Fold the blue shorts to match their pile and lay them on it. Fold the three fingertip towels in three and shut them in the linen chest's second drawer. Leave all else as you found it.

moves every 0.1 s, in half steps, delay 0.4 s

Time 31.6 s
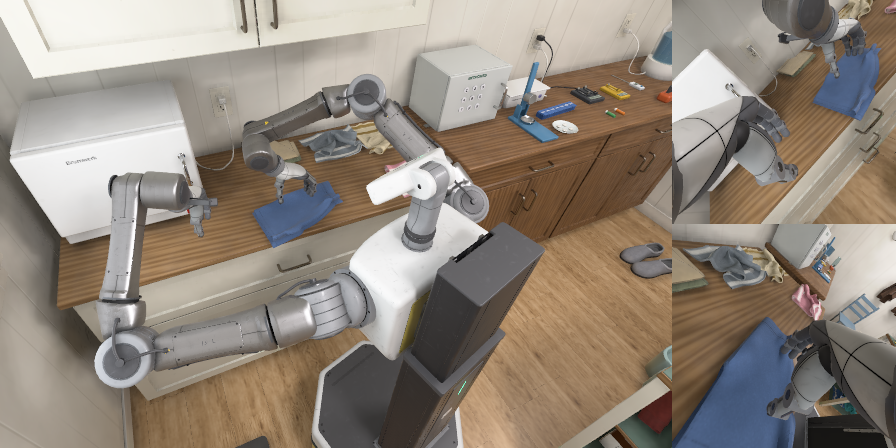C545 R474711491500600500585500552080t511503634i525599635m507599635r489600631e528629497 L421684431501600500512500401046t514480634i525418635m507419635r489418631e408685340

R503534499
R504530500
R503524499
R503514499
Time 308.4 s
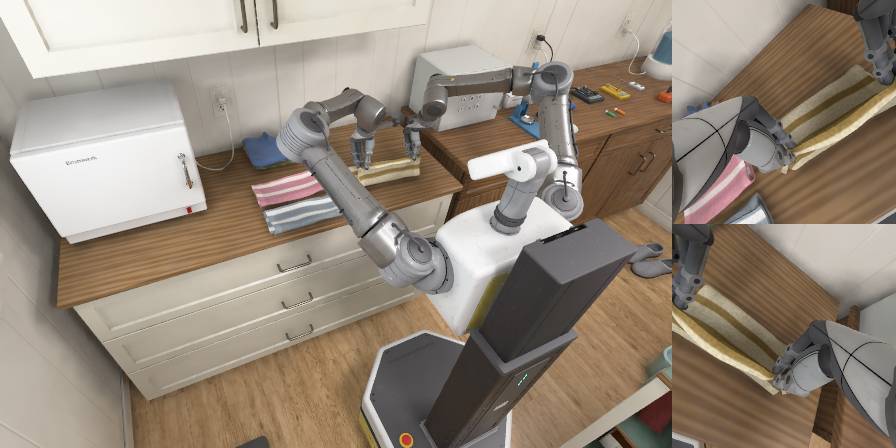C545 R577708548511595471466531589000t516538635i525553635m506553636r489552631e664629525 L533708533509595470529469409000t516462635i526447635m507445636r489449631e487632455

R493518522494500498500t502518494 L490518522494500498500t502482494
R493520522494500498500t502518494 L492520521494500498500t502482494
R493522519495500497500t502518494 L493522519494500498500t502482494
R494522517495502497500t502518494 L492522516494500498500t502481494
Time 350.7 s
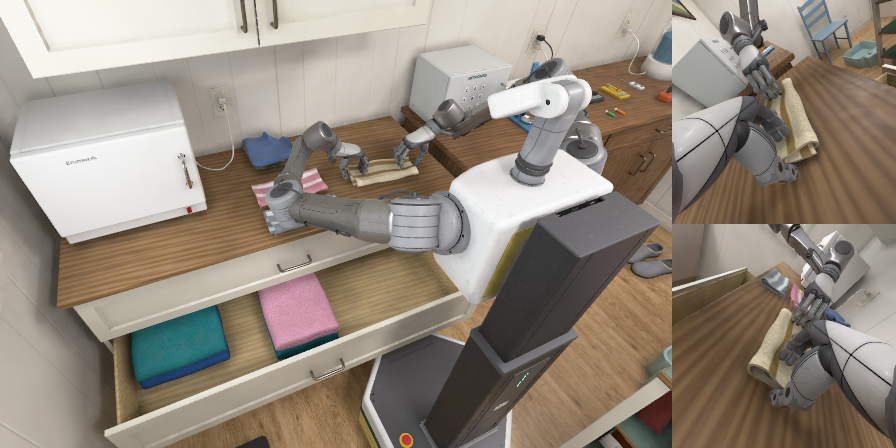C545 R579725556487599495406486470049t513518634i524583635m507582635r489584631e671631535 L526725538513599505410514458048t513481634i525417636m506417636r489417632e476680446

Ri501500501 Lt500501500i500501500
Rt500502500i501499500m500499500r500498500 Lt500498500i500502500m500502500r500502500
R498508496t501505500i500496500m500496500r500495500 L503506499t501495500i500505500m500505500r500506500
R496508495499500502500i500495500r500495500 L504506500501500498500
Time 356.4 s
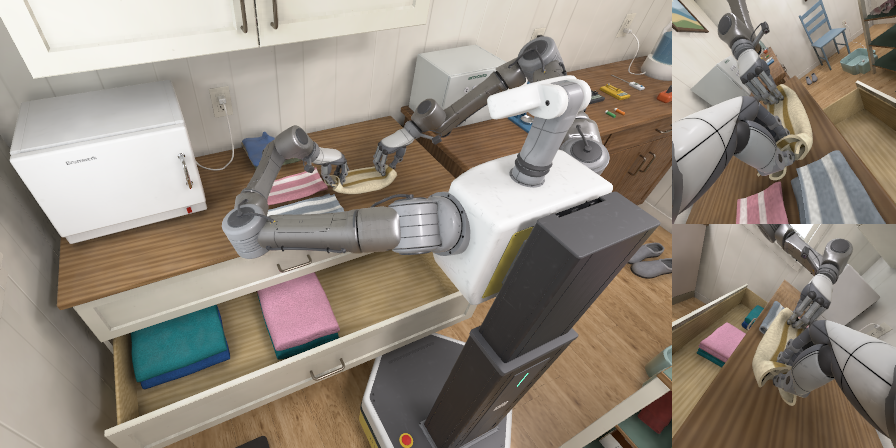C545 R550707520485599495407484468006t517540634i526562636m507562637r489555631e655615534 L508706503514599508412516454007t517461634i525439636m507437635r489445631e456670411

R485500450501498498500t501516494 L484500447499498502500t501486495
R487500449t501516495 L487500446t501486495
R488502448t502516495 L487500442497498501500t501486495
R491502447500498500500t502516495 L489500443t501486495
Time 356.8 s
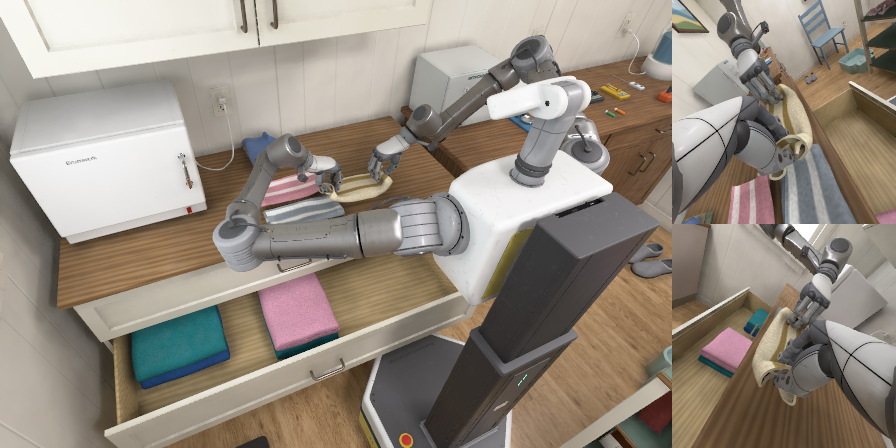C545 R545706509485599495407485467006t517540634i526562636m507562637r489555631e648614534 L503707491513599508413515453007t517461634i525439636m507437635r489445631e454667396

R492502445t502516494 L492500442499498502500t501486495
R494502446t502516494 L494502442t501486495
R497504441t502516494 L495504440500498500500t501486495
R501510439t502516494 L499508438t501486495
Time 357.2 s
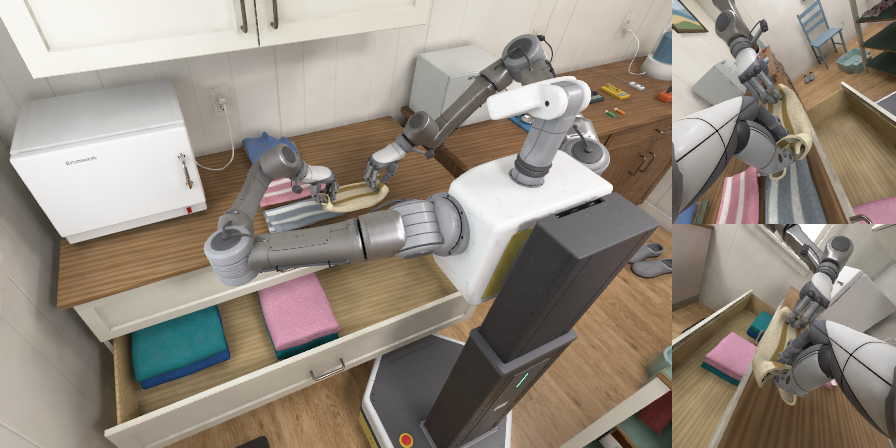C545 R542707498486599495407486466006t517540634i526562636m507562637r489555631e641613533 L500707479513599507414515452007t517461634i525439636m507437635r489445631e453663384

R505520437t502516494 L504518434t501486495
R509530437t502516494 L507528433t501486495
R513538442t502516494 L509536442t501486495e513496454
R514542452t502516494 L511542453t501486495e511502464
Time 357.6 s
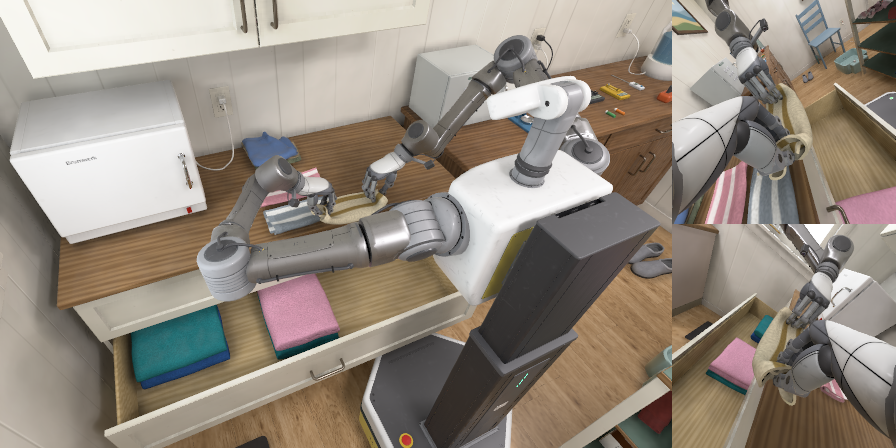C545 R540708485487599495407486465006t517540634i526562636m507562637r489555631e635615532 L499708466513599508414515451007t517461634i525439636m507437635r489445631e454657370

R513550465499500497500t502516494 L511550464498500503500t501486495e508514479
R512558474500498496500t502516494 L510556473t501486495e506524490
R511566479t502516494 L508564479t501486495
R509572482501500498500t502516495 L509570482498500503500t501486495
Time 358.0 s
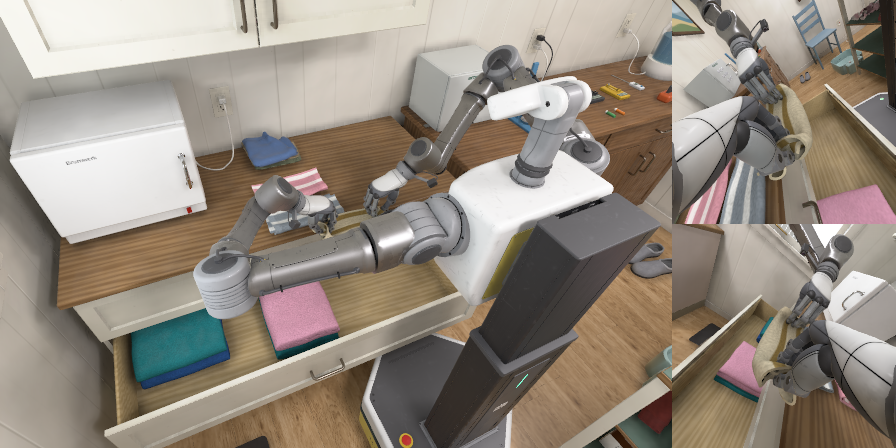C545 R542715474486599495407486465006t517540634i526562636m507562637r489555631e630621532 L500715455513599508414515451007t517461634i525439636m507437635r489445631e456654361

R510574485502500497500t502516495e481568497 L511572483t501486495
R510576488t502516495e483564494 L510574485498500503500t501486495
R513574487501500498500t502516494 L510572488498498503500t501486495
R515572491501500498500t502516494 L513570491498500503500t501486495
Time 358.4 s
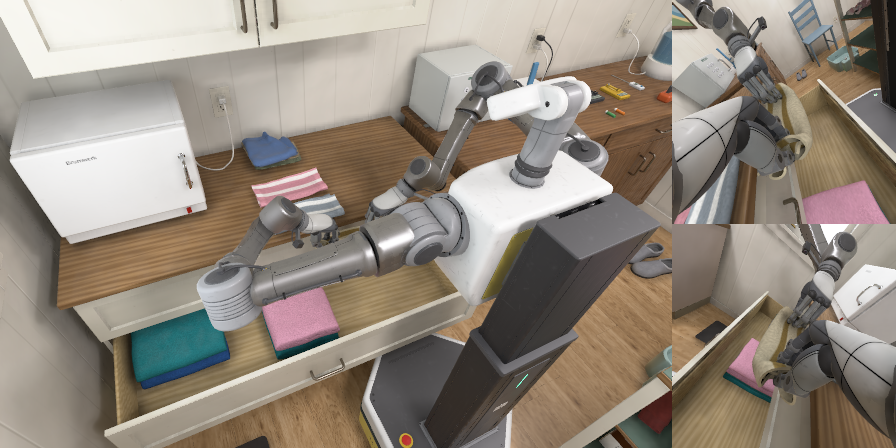C545 R544730468489599496407488465006t517540634i526562636m507562637r489555631e625637533 L502731449511599506414513451007t517461634i525439636m507437635r489445631e458660357

R518572495501500498500t502516494 L515568495498500503500t501486495
R518572497501500498500t502516494 L515568498t501486495
R522570500502500497500t502516494 L518568497500500504500t501486495
R523570501t502516494e513556491 L520570498t501486495
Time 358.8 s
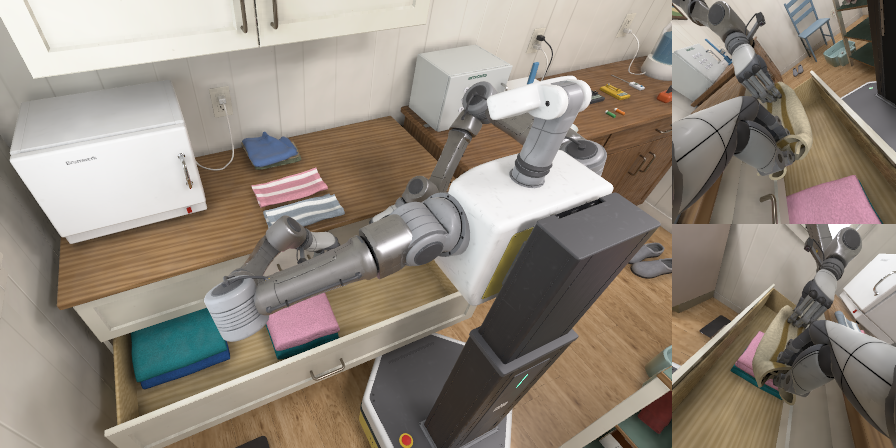C545 R546747466490599497407490465006t517540634i526562636m507562637r489555631e623652532 L504747447510599505414511451007t517461634i525439636m507437635r489445631e460670358

R524570503499500497500t502516494 L521568504500500504500t501486495
R525572506500500496500t502516494 L523568505t501486495
R526568507t502516494 L523566505498500503500t501486495
R527568506t502516494 L525566506t501486495
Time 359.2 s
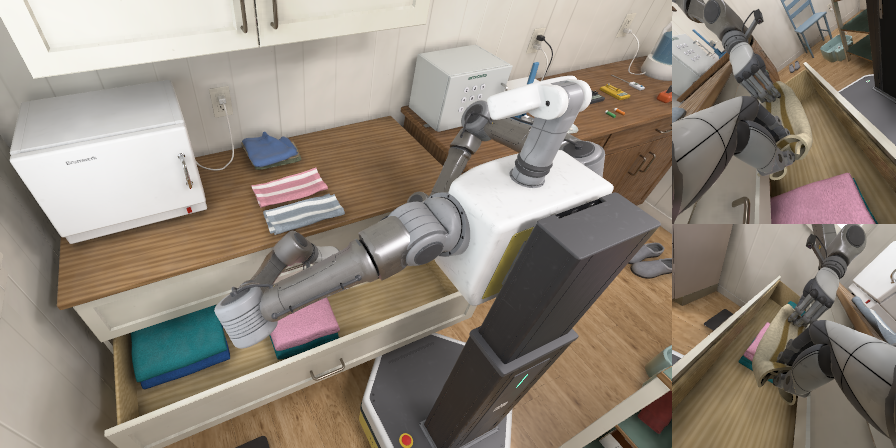C545 R549760466492600497407491465006t517540634i526562636m507562637r489555631e625662531 L508760447508600504413509451007t517461634i525439636m507437635r489445631e462678359

R528566508501500498500t502516494 L523564508500498504500t501486495
R528564508502500497500t502516495 L523560508t501486495
R530562509t502516495e522540483 L526558507500500504500t501486495
R533560512502500497500t502516495e522538483 L530558509497500505500t501486495
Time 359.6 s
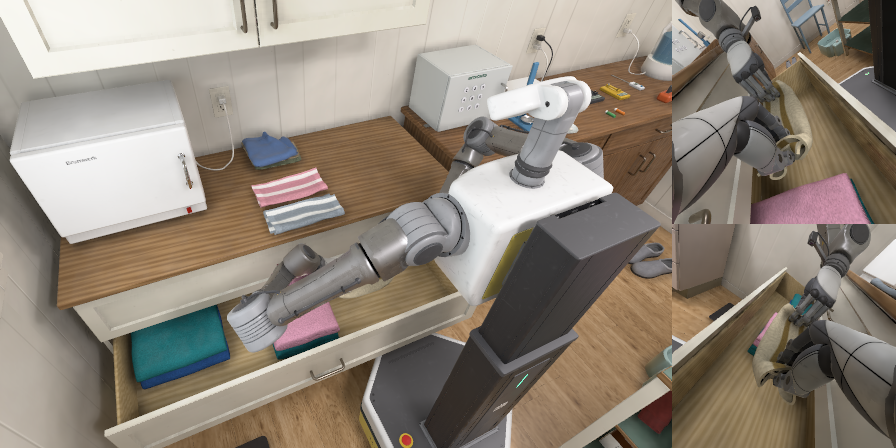C545 R554777467494600497407493465006t517540634i526562636m507562636r489555631e632679527 L513778448507600503413507451007t517461634i525439636m507437635r489445631e467692364

R535558515503500495500t502516494 L532556513497500505500t501486495
R539556518502500494500t502516494 L535554515498500506500t501486495
R540554519t502516494 L537550516t501486495
R540552516502500497500t502516494 L535550515498500503500t501486495
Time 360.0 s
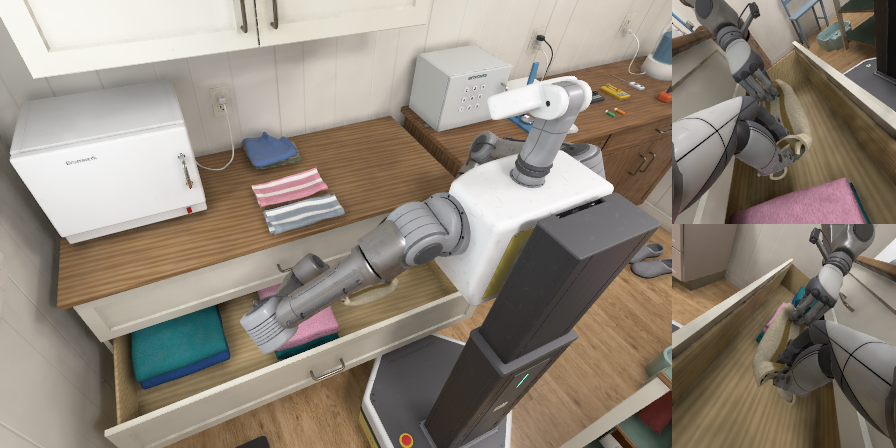C545 R560791469496600498407495464006t517540635i526562636m507562637r489555631e638688524 L519791450504600502413505450007t517461634i525439636m507437635r489445631e472701369

R536552514503500495500t502516494 L531550515497500505500t501486495
R531552515t502516494 L525550513498500506500t501486495
R523552512502500497500t502516494 L518548509t501486495
R519550507503500495500t502516494 L514548504500498504500t501486495
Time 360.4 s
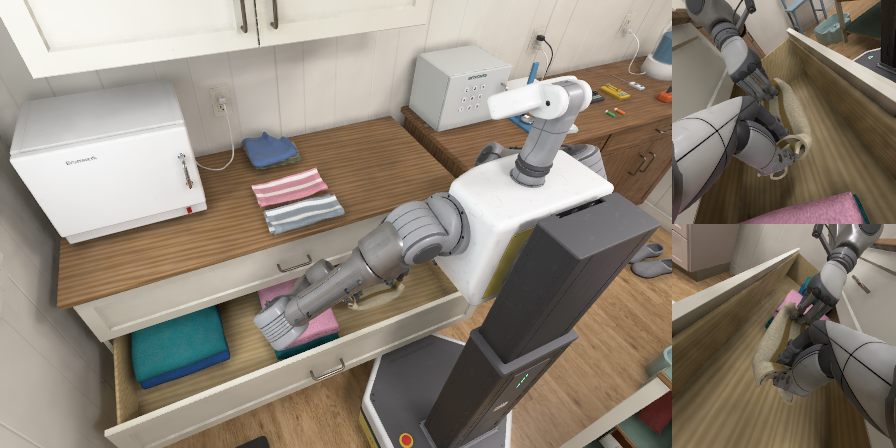C545 R567801472498600499407498464006t517540634i526562636m507562636r489555631e644694521 L526801453502600501413503451007t517461634i525439636m507437635r489445631e476708373

R514550504503502495500t502516494 L509548501497498505500t501486495
R510550504502502494500t502516494 L506548502496500507500t501486495
R508550503502500494500t502516494 L503548502t501486495
R508548503t502516495 L502546501498500506500t501486495
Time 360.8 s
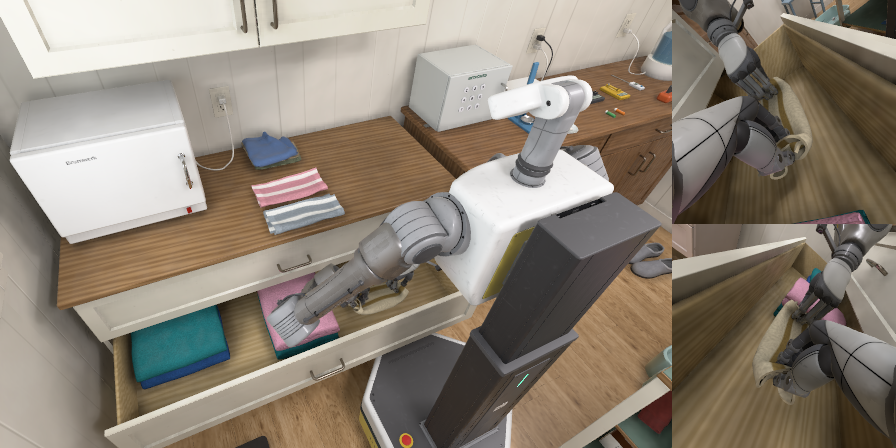C545 R572812475501600500407501464006t517540634i526562636m507562636r489555631e649702516 L531812456500600500413500450007t517461634i525439636m507437635r489445631e483715379

R506546502502500497500t502517495 L500546500498500506500t501486495
R506540502503500495500t502517495 L498540499498500506500t501486495
R506524502t502516494 L498522499t501486495
Rt502517494 Lt501486495
